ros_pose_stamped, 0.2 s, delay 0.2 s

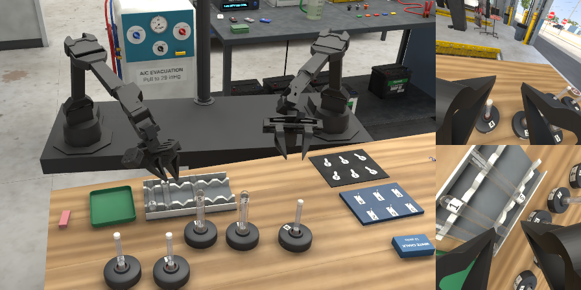R 483 -155 955, 22 36 -91, 51 75 42, 37. L 619 152 1104, 92 -15 -37, -16 -99 0, 38. Camera 1476 -137 1713, -83 10 -55, 11 99 1
right_pose: {position: {x: 0.4830, y: -0.1554, z: 0.9555}, orientation: {x: 0.284, y: 0.935, z: 0.207, w: 0.056}}
right_gripper: {position: 0.0373}
left_pose: {position: {x: 0.6185, y: 0.1520, z: 1.1044}, orientation: {x: 0.826, y: -0.065, z: 0.558, w: 0.046}}
left_gripper: {position: 0.0375}

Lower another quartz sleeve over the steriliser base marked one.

right_pose: {position: {x: 0.4464, y: -0.1641, z: 0.9429}, orientation: {x: 0.081, y: 0.981, z: 0.086, w: 0.151}}
right_gripper: {position: 0.0370}
left_pose: {position: {x: 0.6185, y: 0.1520, z: 1.1045}, orientation: {x: 0.827, y: -0.066, z: 0.557, w: 0.046}}
